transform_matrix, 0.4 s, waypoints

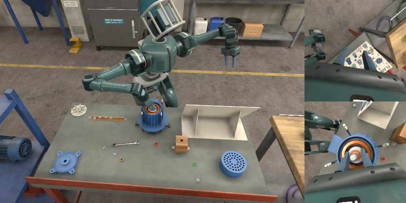R 317 -265 949, 4 47 -88, 100 -5 1, 33. L 414 312 1087, 27 5 -96, 96 -1 27, 45. Base. Camera 1040 -762 1839, -59 41 -69, 58 82 -1
right matrix: 0.038 0.999 0.035 0.317 0.883 -0.050 0.466 -0.265 0.467 0.013 -0.884 0.949; gripper: 0.033
left matrix: -0.004 0.962 0.273 0.414 0.999 -0.010 0.053 0.312 0.054 0.273 -0.961 1.087; gripper: 0.045
base: 0.000 0.000 0.000

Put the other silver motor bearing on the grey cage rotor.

right matrix: 0.037 0.999 0.023 0.317 0.887 -0.043 0.459 -0.265 0.460 0.003 -0.888 0.937; gripper: 0.048
left matrix: -0.004 0.962 0.271 0.415 0.998 -0.011 0.054 0.311 0.055 0.271 -0.961 1.087
